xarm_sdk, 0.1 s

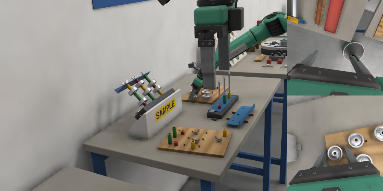R 761 -426 30, 47 -5 -88, -12 -99 -1, 61. L 392 579 453, 0 0 -100, 0 -100 0, 110. Base. Camera 264 1134 611, 43 -84 -32, -90 -43 -10
right.set_servo_cartesian([761.4, -426.1, 30.3, -179.4, -27.9, -7.1])
right.set_gripper_position(472)
left.set_servo_cartesian([391.9, 579.4, 453.0, 179.9, 0.1, 0.0])
left.set_gripper_position(850)
base.move(0.0, 0.0, 0.0)

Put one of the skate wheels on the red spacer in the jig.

right.set_servo_cartesian([761.4, -425.9, 29.4, -179.5, -27.9, -7.1])
right.set_gripper_position(163)
left.set_servo_cartesian([392.0, 579.4, 453.0, 180.0, 0.0, 0.0])
